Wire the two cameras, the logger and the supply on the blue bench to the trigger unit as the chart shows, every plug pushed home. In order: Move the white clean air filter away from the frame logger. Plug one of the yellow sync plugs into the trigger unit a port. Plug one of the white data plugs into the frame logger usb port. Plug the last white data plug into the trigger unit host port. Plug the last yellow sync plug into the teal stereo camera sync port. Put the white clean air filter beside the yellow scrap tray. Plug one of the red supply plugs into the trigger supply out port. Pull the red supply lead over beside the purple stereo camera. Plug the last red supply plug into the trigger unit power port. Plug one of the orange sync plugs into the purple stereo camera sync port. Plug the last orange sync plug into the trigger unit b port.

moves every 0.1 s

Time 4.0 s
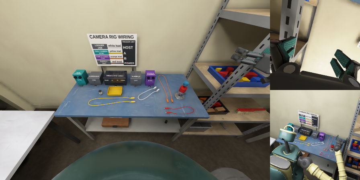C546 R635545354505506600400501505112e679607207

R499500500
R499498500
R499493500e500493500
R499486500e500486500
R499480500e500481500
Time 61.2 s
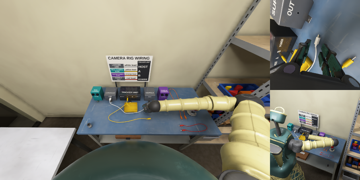C546 R526682368483585550527552419036e650601319

hold
R499499500
hold
hold
R499500500
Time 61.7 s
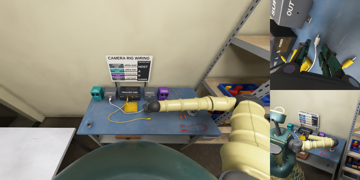C546 R526682368483585550527552419036e650601319

R498500500
R499500501
hold
hold
R499499499500500501483
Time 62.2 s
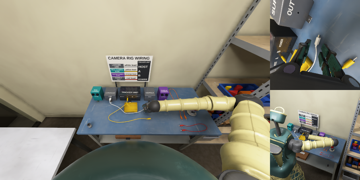C546 R526682369484585550527552419036e650601320

R499501500
R500504501
R501505501
R501505501e500507497
R501505500501501500500e499509497
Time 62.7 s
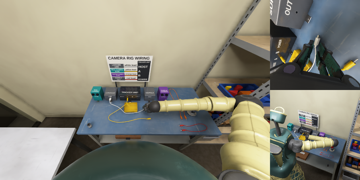C546 R526684369483585550527553419019e650603319

R500505500e501510496
R500504500500500500500e501511495
R500504500e501509496
R500503500
R500503500
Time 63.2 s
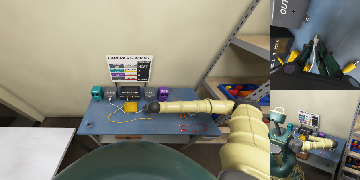C546 R527686369483585550526553419019e651607317

R499503500
R499503500
R500503500
R500503500
R500500500
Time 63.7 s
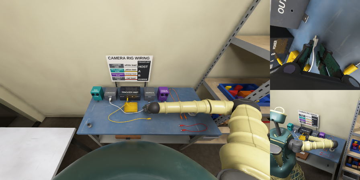C546 R527688369483585550526553420019e650608317

hold
hold
hold
hold
hold
R499500501
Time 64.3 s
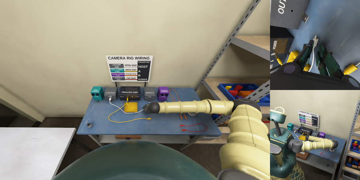C546 R527687369483585550526553419019e650608317

R498500503
R498501504
R498502505
R498502505498500499500
R498502505496500499500
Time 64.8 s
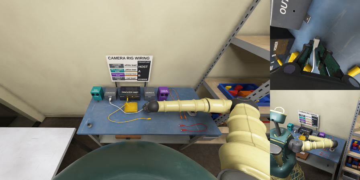C546 R526687372484586549527552419019e649607319

R498503504492500498500
R498503504489500496500
R499503504487500495500
R499503504485500495500
R499501505484500495500
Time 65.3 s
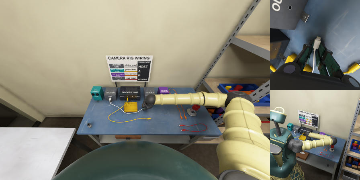C546 R525689374490595529530531410019e644602326

R498500504485500495500
R499500502491500497500
R499499501
hold
hold
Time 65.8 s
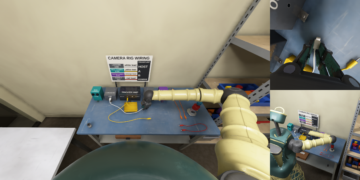C546 R525689375493598518531519407019e639600331

hold
hold
hold
R500500499
R500500499
hold
